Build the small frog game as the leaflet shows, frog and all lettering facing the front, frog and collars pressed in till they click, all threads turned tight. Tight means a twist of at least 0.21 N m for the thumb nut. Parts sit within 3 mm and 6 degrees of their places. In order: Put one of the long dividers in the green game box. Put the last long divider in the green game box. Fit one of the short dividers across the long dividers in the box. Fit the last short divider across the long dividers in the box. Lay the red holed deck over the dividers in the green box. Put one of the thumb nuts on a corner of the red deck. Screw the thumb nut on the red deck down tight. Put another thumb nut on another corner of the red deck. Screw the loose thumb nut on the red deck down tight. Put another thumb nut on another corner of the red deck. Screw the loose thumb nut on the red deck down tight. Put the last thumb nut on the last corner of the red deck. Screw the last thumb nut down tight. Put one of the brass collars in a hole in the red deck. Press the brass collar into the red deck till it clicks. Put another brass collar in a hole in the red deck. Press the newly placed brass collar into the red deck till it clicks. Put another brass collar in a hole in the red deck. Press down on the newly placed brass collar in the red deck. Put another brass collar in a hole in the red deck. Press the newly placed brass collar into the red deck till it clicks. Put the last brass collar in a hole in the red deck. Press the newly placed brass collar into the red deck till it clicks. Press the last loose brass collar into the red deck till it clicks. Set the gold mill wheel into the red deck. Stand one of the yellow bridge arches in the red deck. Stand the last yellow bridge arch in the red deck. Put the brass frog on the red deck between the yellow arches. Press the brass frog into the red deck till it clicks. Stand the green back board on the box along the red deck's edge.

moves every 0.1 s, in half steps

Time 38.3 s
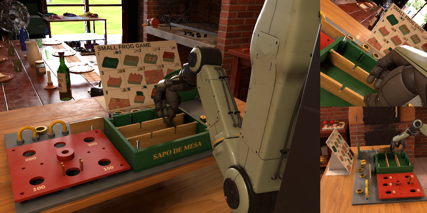C524 R508599460493599510454488588021t520536648i530576650m508576650r487549580e548591359

R543474528498524504500
R556492535497532506500
R560502538499534506500
R560504538499534504500
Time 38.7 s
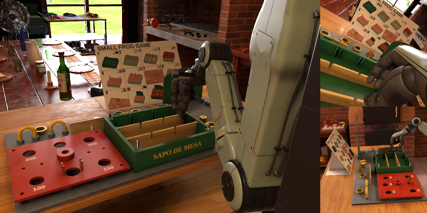C524 R520597468491599510477488597020t520536648i530576650m508576650r487549580e548591362

R560504538499536504500
R562504538499536506500
R562504538499536506500
R560504538499534504500
